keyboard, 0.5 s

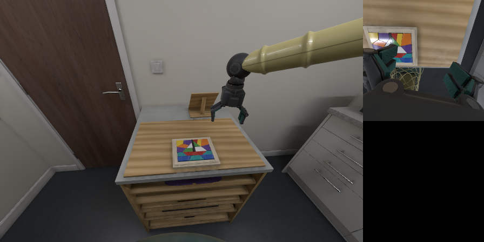R 208 322 463, 1 100 0, 98 -1 -18, 112. Base. Camera 530, 0 58 82, 100 0 0

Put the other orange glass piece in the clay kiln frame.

esc
